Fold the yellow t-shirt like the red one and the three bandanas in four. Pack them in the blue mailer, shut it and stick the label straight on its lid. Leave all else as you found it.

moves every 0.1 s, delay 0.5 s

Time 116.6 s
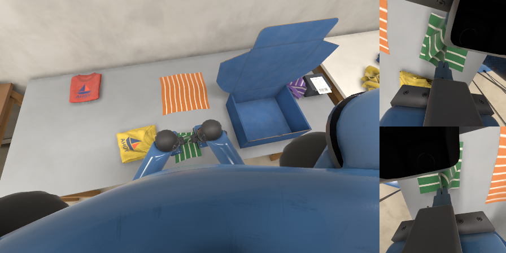C566 R510682310482597516474479594002e566648240 L487683304509597522529518406002e441650228

R501517494 L500517494
R501514496 L500515496500500501500
R501511498 L500511498
R501507500 L499507499
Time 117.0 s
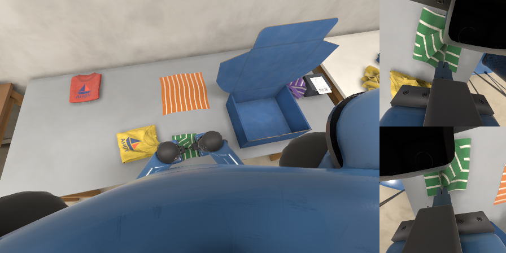C566 R511688304482596519475477594002e573645234 L488688298509596525529521407002e435649222

R501506500 L499505500
hold
hold
hold
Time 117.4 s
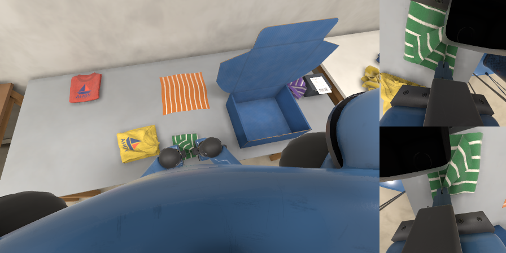C566 R511695301481596520475476594002e577643232 L488696295508596526528523407002e431648220

R501504501500500499521 L499500501500500501522
R501503500
L500499501
R501502501
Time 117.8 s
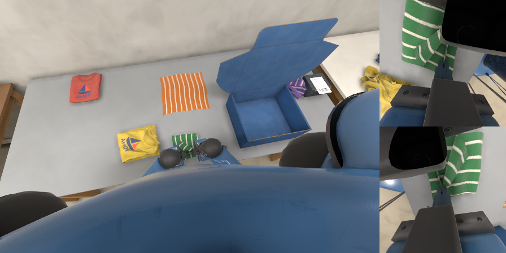C566 R511696302481596521476475594003e578643232 L488697295509596526528523407002e431648220

R501501501499500500500 L499498501
R500498500 L500497499
R501491495499500500500 L502494495499500499500
R502484491498500499500 L503488491498500499500
R503481493497499499500 L502484492497500500500
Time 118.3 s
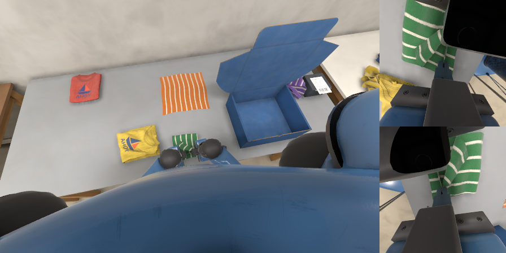C566 R511696301481596521475474593003e578643232 L488697295508596526528523407002e431648220

R504481498497497498500 L499482496497500500500
R507484506498496498500 L492483499498500499500
R511487513499496497500 L485487501498500499500
R513490515500496497500 L482490502
